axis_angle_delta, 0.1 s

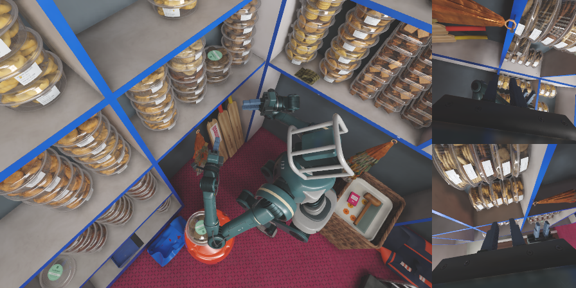R 397 23 1132, 71 70 -1, 1 -2 -100, 24. L 417 184 998, 51 -86 0, 1 0 100, 24. Camera 118 539 1876, 30 -35 -89, -75 -66 0

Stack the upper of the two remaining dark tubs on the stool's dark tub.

right position: 0.9 -4.7 2.3; rotation: 0.03 0.00 -1.00 1.4
left position: 3.0 -3.3 2.4; rotation: -0.21 -0.13 -0.97 2.1
